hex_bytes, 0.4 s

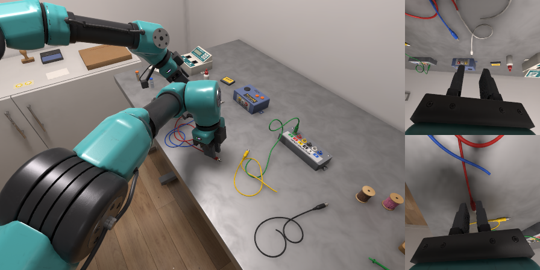R 28 533 456, 13 99 -9, 57 0 82, 17. L -66 436 695, 59 80 14, -22 -1 98, 32. Camera 567, 0 72 70, 100 0 0

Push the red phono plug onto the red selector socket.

82C8038DC800800800D2B800800800800800800A7D
